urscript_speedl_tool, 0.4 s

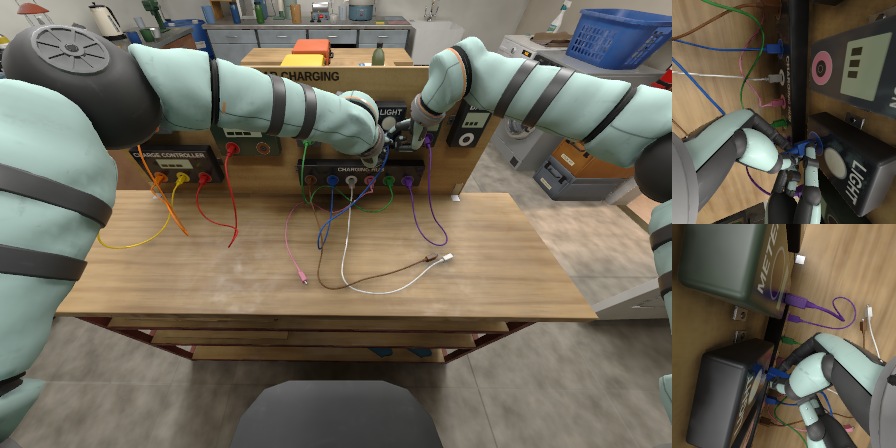R 126 283 505, -68 48 55, 49 86 -15, 0, tips 13 30 104, 13 49 105, 6 38 52. L 122 284 482, 70 13 70, 18 -98 0, 0, tips 12 -31 105, 14 -46 106, 5 -37 63. Base. Head 0 42. Camera 507, 0 76 65, 100 0 0

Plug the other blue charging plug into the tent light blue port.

speedl(in_tool([0.000, 0.000, 0.000, 0.00, 0.00, 0.00]), a=5) # right
rq_move(255) # right
set_thumb([0.000, 0.000, 0.000]) # right
set_index([0.000, 0.000, 0.000]) # right
set_middle([0.000, 0.000, 0.000]) # right
speedl(in_tool([0.001, -0.008, 0.009, 0.00, 0.00, 0.00]), a=5) # left
rq_move(255) # left
set_thumb([0.003, -0.023, -0.009]) # left
set_index([0.005, 0.026, -0.010]) # left
set_middle([0.000, 0.000, -0.007]) # left
set_base([0.000, 0.000, 0.000])
set_head([0.00, 0.00])
